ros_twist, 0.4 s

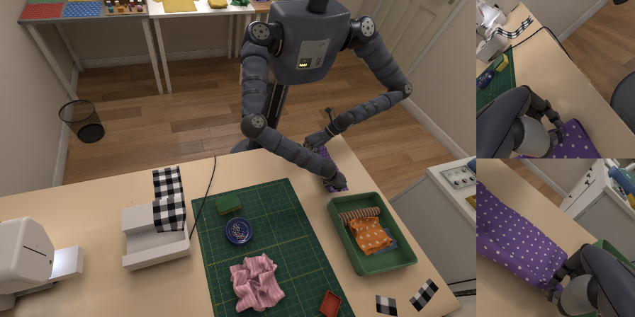R 516 26 786, 0 0 -100, 3 100 0, 0, tips 16 40 123, 17 54 124, 7 45 63, -11 43 56, -22 42 51. L 303 32 786, 1 0 -100, 3 100 0, 0, tips 14 -41 122, 19 -53 124, 7 -45 63, -10 -43 56, -22 -42 51. Base. Camera 874 -573 1677, -54 23 -81, 28 96 8

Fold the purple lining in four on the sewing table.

right_twist: {linear: {x: -0.003, y: -0.042, z: -0.025}, angular: {x: 0.00, y: 0.00, z: 0.00}}
right_gripper: {position: 0.000}
right_thumb: {thumb_x: 0.000, thumb_y: 0.000, thumb_z: 0.000}
right_index: {index_x: 0.000, index_y: 0.000, index_z: 0.000}
right_middle: {middle_x: 0.000, middle_y: 0.000, middle_z: 0.000}
right_ring: {ring_x: 0.000, ring_y: 0.000, ring_z: 0.000}
right_little: {little_x: 0.000, little_y: 0.000, little_z: 0.000}
left_twist: {linear: {x: -0.001, y: -0.043, z: -0.026}, angular: {x: 0.00, y: 0.00, z: 0.00}}
left_gripper: {position: 0.000}
left_thumb: {thumb_x: 0.000, thumb_y: 0.000, thumb_z: 0.000}
left_index: {index_x: 0.000, index_y: 0.000, index_z: 0.000}
left_middle: {middle_x: 0.000, middle_y: 0.000, middle_z: 0.000}
left_ring: {ring_x: 0.000, ring_y: 0.000, ring_z: 0.000}
left_little: {little_x: 0.000, little_y: 0.000, little_z: 0.000}
cmd_vel: {linear: {x: 0.000, y: 0.000}, angular: {z: 0.000}}
